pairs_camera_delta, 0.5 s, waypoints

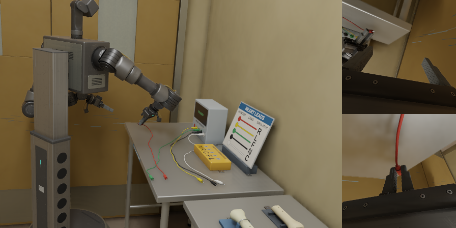R -196 59 2202, -59 65 48, -49 18 -85, 11. L -414 -35 2227, 77 44 47, -43 -19 88, 110. Base. Camera 688, 9 -96 -26

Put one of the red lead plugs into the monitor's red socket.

R: position x=+45 y=-19 z=-12 rotation rx=-2.0 ry=+20.7 rz=+5.4 grip=-11 | L: position x=+0 y=+0 z=-1 | base forward=+0 left=+0 turn_left=+0.0
